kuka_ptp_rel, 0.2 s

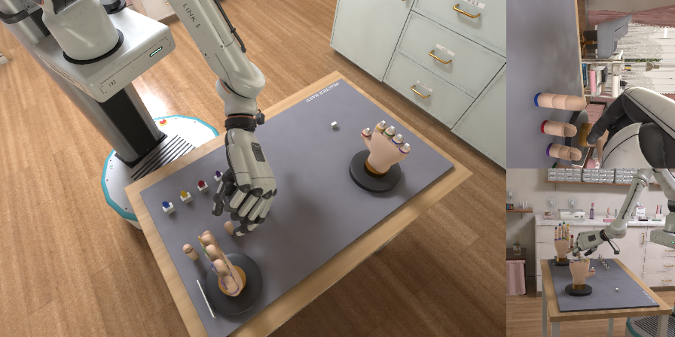R joints -7 45 107 -116 59 69, 668 -143 805, -11 -76 -64, 99 -16 2, 27, tips 21 33 177, 22 102 178, 9 61 105, -14 57 93, -30 56 85. Torso joints 518. Base. Camera 885 -257 1373, -38 37 -85, 79 61 -8

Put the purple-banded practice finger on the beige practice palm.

PTP_REL {A1 -0.07, A2 2.33, A3 -0.87, A4 -1.23, A5 0.38, A6 1.74}
GRIP(20.2)
SET_thumb({thumb_x 0.0, thumb_y 1.5, thumb_z 0.0})
SET_index({index_x -0.4, index_y -1.7, index_z 0.0})
